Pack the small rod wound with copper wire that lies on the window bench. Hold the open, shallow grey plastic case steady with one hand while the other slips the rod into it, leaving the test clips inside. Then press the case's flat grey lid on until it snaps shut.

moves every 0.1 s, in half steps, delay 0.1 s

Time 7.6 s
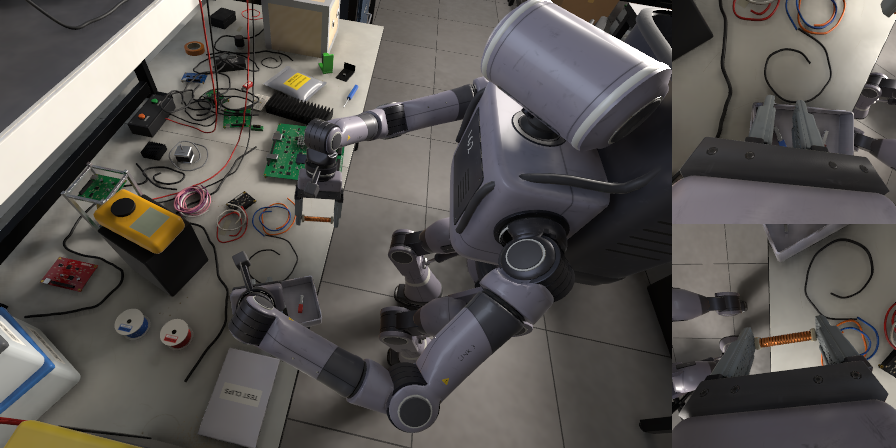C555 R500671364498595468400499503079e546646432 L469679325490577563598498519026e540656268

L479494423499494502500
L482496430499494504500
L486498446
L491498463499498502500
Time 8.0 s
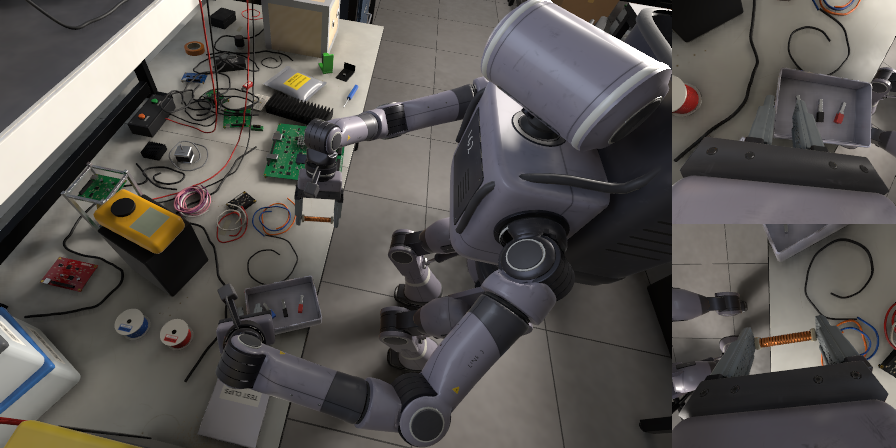C555 R500671364498595468400499503079e546646432 L465678309485577562597500523026e542652263

hold
L499500494
hold
hold
L498504509500498500500
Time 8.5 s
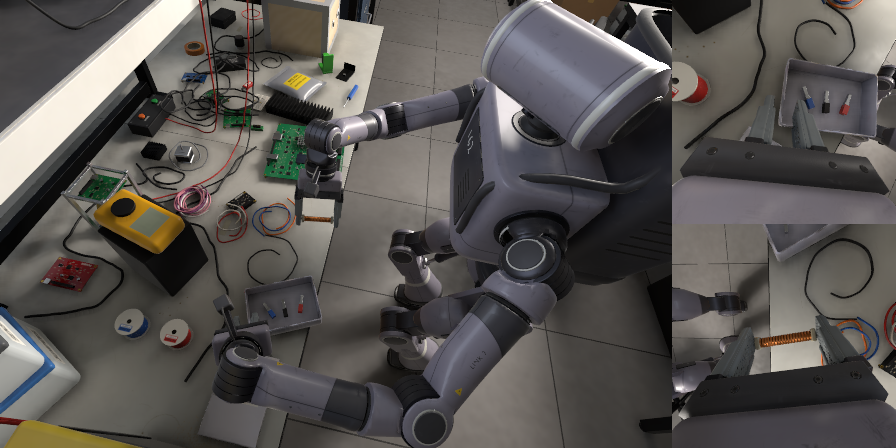C555 R500671364498595468400499503079e546646432 L464677306485577562597500523026e542651262

L496510518
L495518526
L495524529500498500500
L496528528
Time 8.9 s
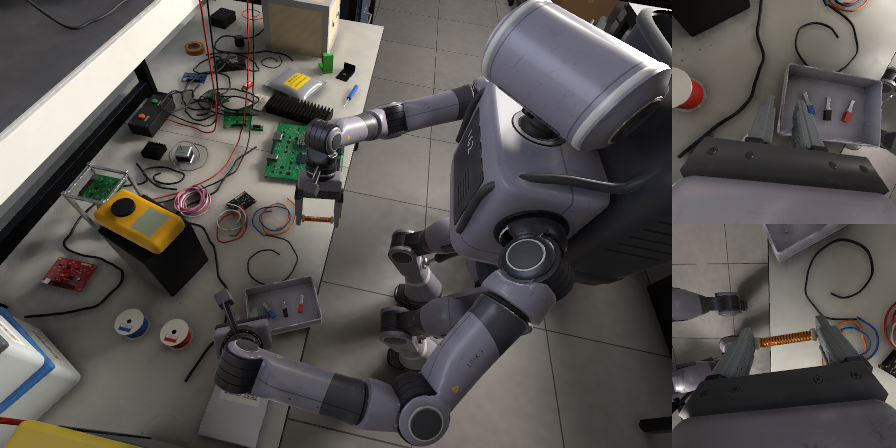C555 R500671364498595468400499503079e546646432 L463680310484577562597500524026e542652263

L497532520
L497532513
L498530509
L499522504
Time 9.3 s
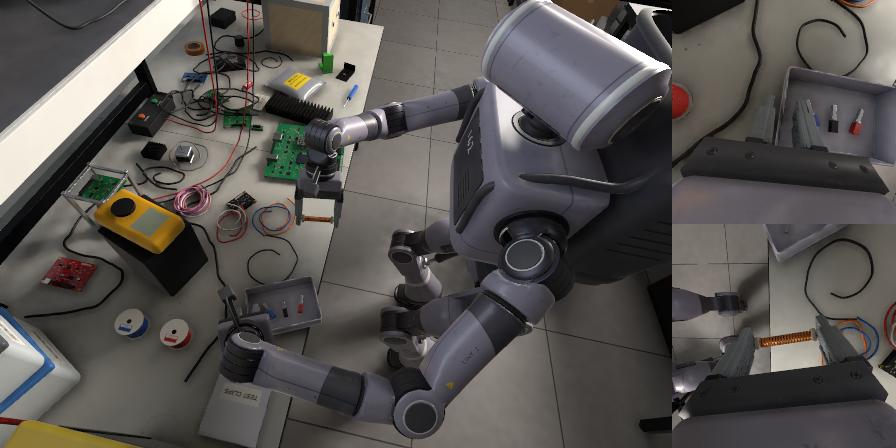C555 R500671364498595468400499503079e546646432 L462687314484577562597500525026e541655266

L499514502
L500506500
L500502500
hold
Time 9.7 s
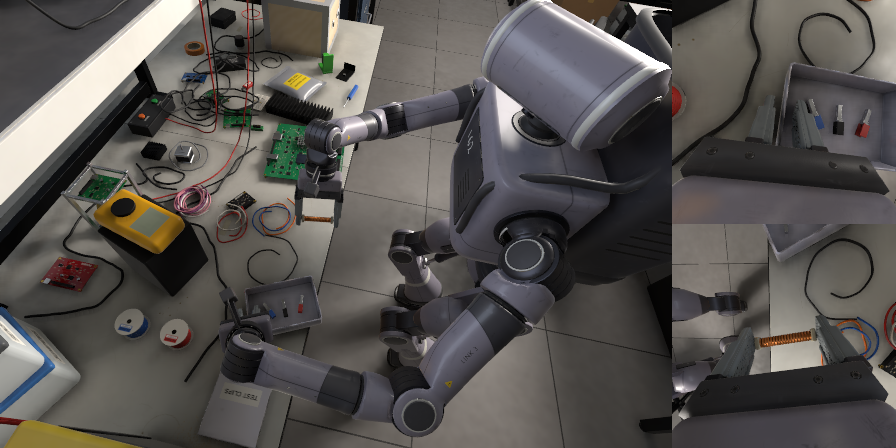C555 R500671364498595468400499503079e546646432 L462689314484577562597500525026e542656266

L500500500500500500474
hold
hold
hold
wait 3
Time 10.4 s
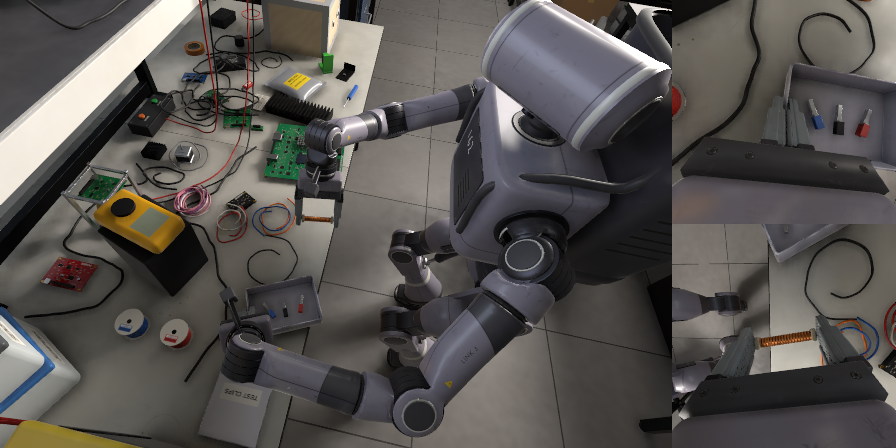C555 R500671364498595468400499503079e546646432 L462689314484577562597500525006e542656266

hold
L500490500
L500478503e498500503
L503468512501502498500
R498500499503500500500e496488502 L509466525501506498500
R500498497506500499500e493480499 L516472548500510497500
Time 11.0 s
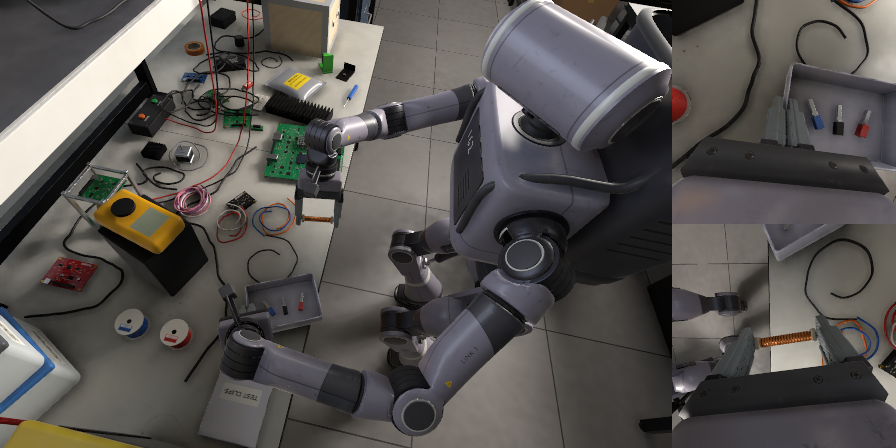C555 R500671364498595468400499503079e546646432 L463686315484577562597500524006e541656267

R498498496506500499500e492478497 L524484570501514496500
R498498496506500499500 L530494585501516496500
R497498498508502499500 L532500589501518496500
R498498496508502499500 L532500592501518496500
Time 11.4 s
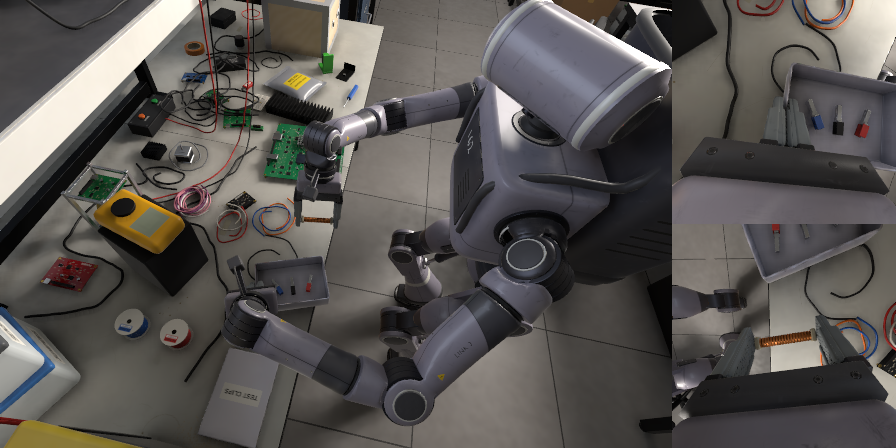C555 R500671363499596472400499503079e544642431 L467682329492577563599498515006e538656271

R497498495507500501500e494480488 L531502590501518496500
R498498496507500501500e493478489 L530502588501518496500
R498498496507502498500e496478492 L528500581501516496500
R500498497506500499500 L523500561501512496500
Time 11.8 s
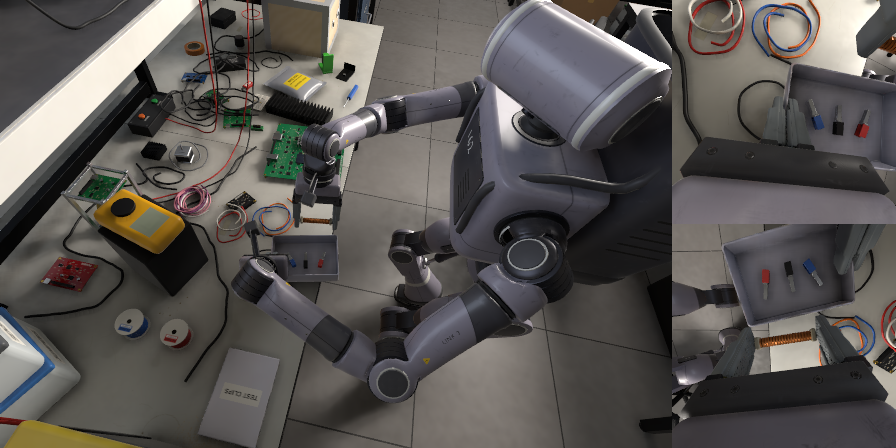C555 R499671362499597478400499503079e544638428 L474682348503577564600495502006e534658280

R500498497503500500500 L515500540501508498500
L505500519
hold
hold
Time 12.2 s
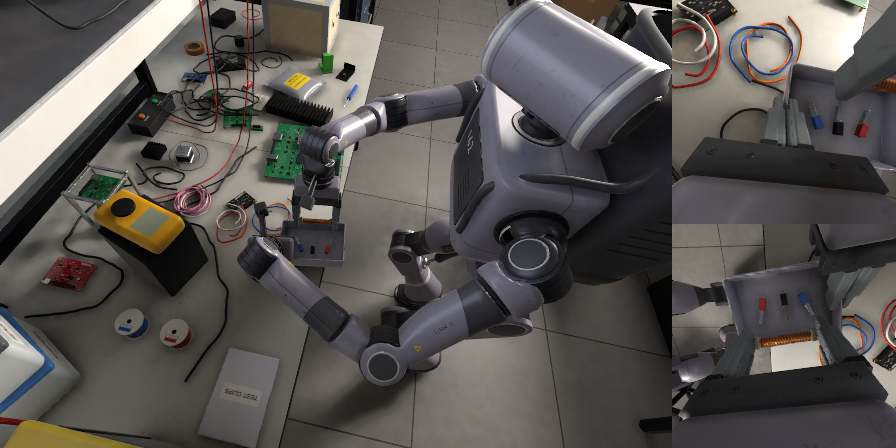C555 R499670362499598480400500504079e543636427 L477682358508577564600494495006e531659285

hold
R500512500 L501500498
R500524500
R500542500
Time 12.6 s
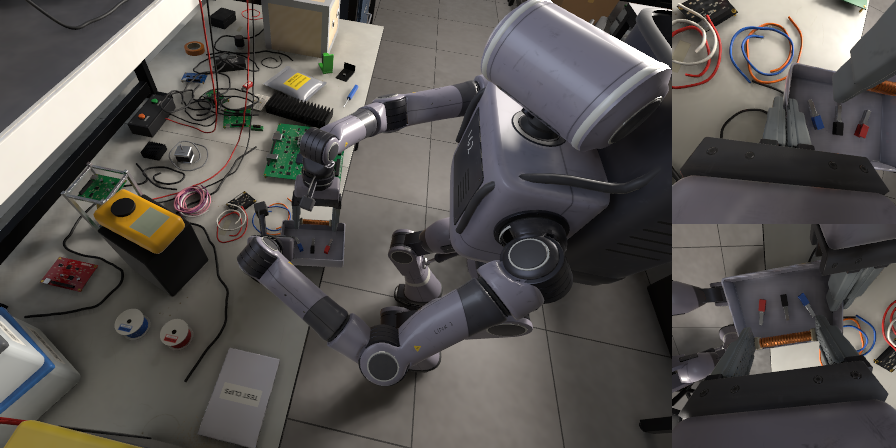C555 R499672362499598480400500504079e543636427 L477682358508577564600494495006e532659285

R500552500
R500554500
R497546500
R499530502
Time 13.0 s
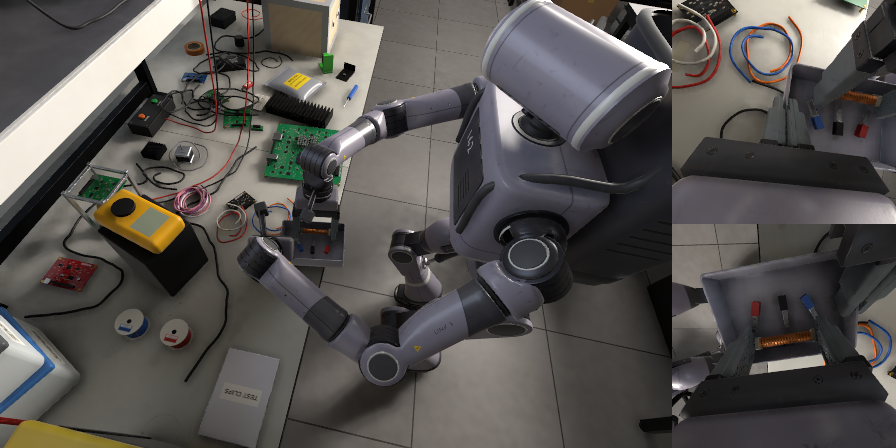C555 R499683362499598480400500504079e544641427 L477682358508577564600494495006e532659285

R500516500500500500513
hold
hold
L500498500500500497500
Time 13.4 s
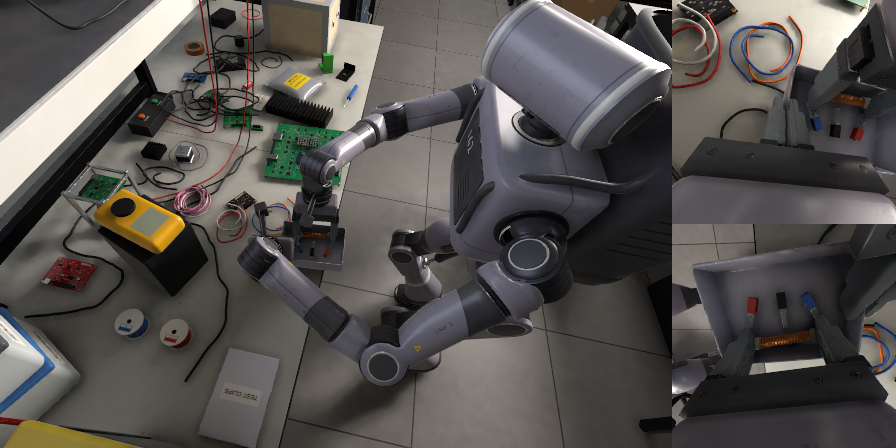C555 R499686362499598480400500504080e545643427 L477683358508577563600494495006e532659285

hold
hold
hold
R500490500
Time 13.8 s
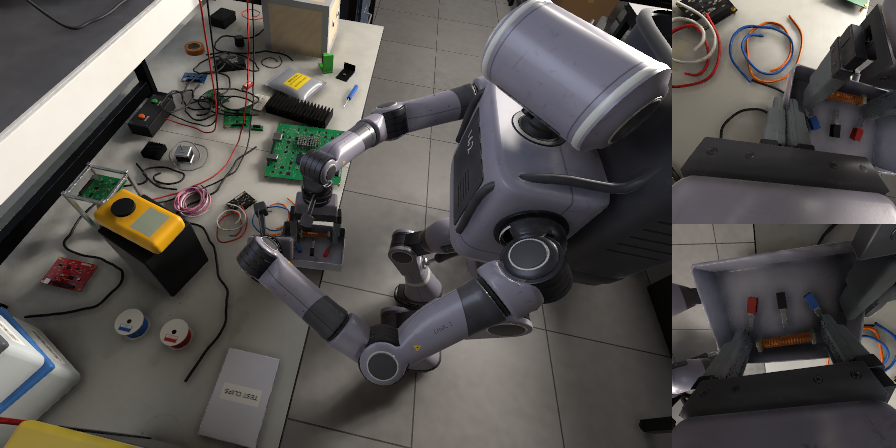C555 R499686362499598480400500504092e545643427 L477682358508577563600493495006e531659286

R500478500
R501460498
R501450498
R500454500
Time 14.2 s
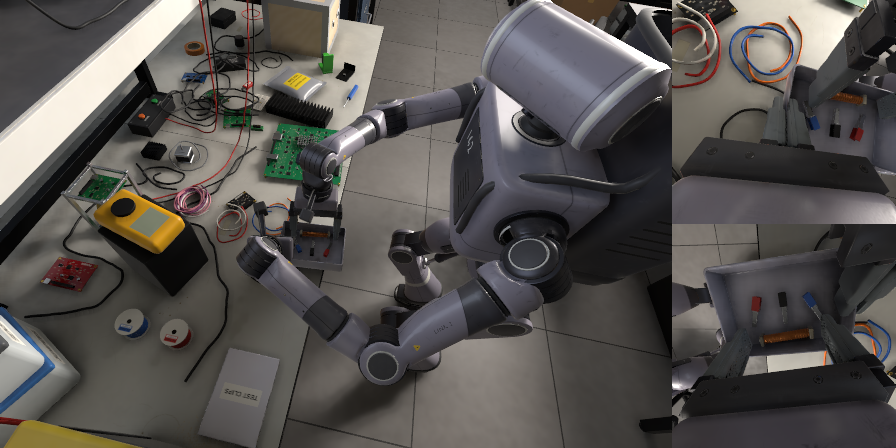C555 R499680362499598480400500504092e544640427 L477682358508577563600493495006e531659286

R500468500
R500484500
hold
R500500500
